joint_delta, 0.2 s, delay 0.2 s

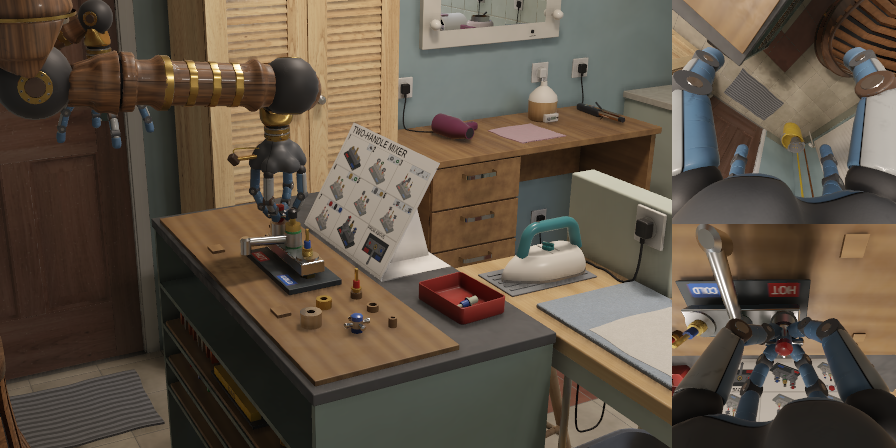R joints 7 85 -103 83 86 -76 32, 658 132 132, 0 0 -100, 70 71 0, 22, tips 0 -21 179, 22 0 179, 0 21 179, -21 0 179. L joints -73 -66 101 143 83 -115 122, 342 487 283, 0 0 -100, 0 -100 0, 195, tips 0 110 179, 110 0 179, 0 -110 179, -110 0 179. Torso joints 452. Base. Camera -133 -1830 884, 40 85 -35, 90 -43 -1

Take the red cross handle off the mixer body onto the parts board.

R501503503503502497501483t500508497i489500495m500488495r513500494 B500500500
